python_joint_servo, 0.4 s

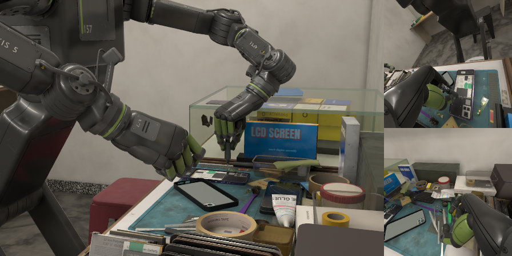R joints 106 86 -146 124 32 -6 91, 370 -243 135, 0 65 -76, 100 0 0, 16, tips 17 25 107, 17 69 108, 6 44 74, -10 40 66, -21 39 59. L joints 76 27 -100 80 -59 79 82, 387 86 90, -9 3 -100, 81 58 -5, 2, tips 17 -34 124, 16 -56 126, 6 -45 62, -10 -44 55, -20 -38 54. Torso joints 449. Base. Camera 609 -901 349, -29 93 -21, 95 30 -1
right.servo_j([1.855, 1.497, -2.547, 2.159, 0.556, -0.099, 1.590])
right.gripper.move(0.016)
right.move_thumb(0.017, 0.025, 0.107)
right.move_index(0.017, 0.069, 0.108)
right.move_middle(0.006, 0.044, 0.074)
right.move_ring(-0.010, 0.040, 0.066)
right.move_little(-0.021, 0.039, 0.059)
left.servo_j([1.321, 0.473, -1.739, 1.392, -1.036, 1.385, 1.426])
left.gripper.move(0.002)
left.move_thumb(0.017, -0.034, 0.124)
left.move_index(0.016, -0.056, 0.126)
left.move_middle(0.006, -0.045, 0.062)
left.move_ring(-0.010, -0.044, 0.055)
left.move_little(-0.020, -0.038, 0.054)
torso.move(0.449)
base.move(0.000, 0.000, 0.000)

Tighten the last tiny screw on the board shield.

right.servo_j([1.855, 1.497, -2.546, 2.159, 0.556, -0.099, 1.591])
right.move_middle(0.006, 0.044, 0.073)
right.move_little(-0.021, 0.040, 0.059)
left.servo_j([1.309, 0.468, -1.743, 1.379, -1.041, 1.380, 1.413])
left.gripper.move(0.000)
left.move_thumb(0.018, -0.052, 0.118)
left.move_index(0.020, -0.036, 0.118)
left.move_little(-0.020, -0.038, 0.055)
